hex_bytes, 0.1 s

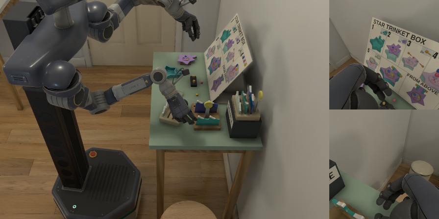R 133 1007 941, 53 84 15, 22 3 -97, 13, tips 15 33 124, 24 61 126, 6 61 125, -10 40 66, -21 39 60. L 145 801 1250, 31 88 -37, -51 -18 -84, 13, tips 15 -33 124, 24 -60 126, 6 -61 125, -10 -40 66, -22 -39 59. Base. Camera 1103, 1 71 70, 100 -1 0

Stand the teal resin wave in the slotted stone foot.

8267B78467887D2898DDC800800800800800800800800800800800800800800800800800800800800800DD3800800800800800800800800800800800800800800800800800800
